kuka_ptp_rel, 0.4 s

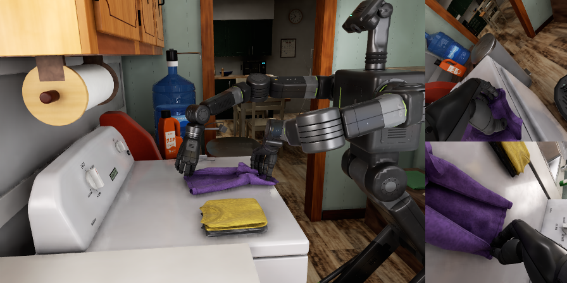R joints 94 7 -114 46 111 -56 -55, 632 -65 930, 21 -40 -89, 12 91 -39, 0, tips 15 40 125, 21 51 126, 6 49 126, -13 47 122, -28 49 109. L joints 86 28 -104 116 69 -41 5, 349 -42 917, 12 0 -99, -4 100 -1, 52, tips 15 -14 125, 21 -81 125, 4 -81 125, -12 -76 121, -28 -78 109. Torso joints 331. Base. Camera 593 1048 1353, -4 -96 -26, -100 5 -2

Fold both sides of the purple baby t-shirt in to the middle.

R: PTP_REL {A1 0.00, A2 0.26, A3 0.03, A4 0.21, A5 -0.06, A6 0.03, A7 -0.06}
L: GRIP(52.0)
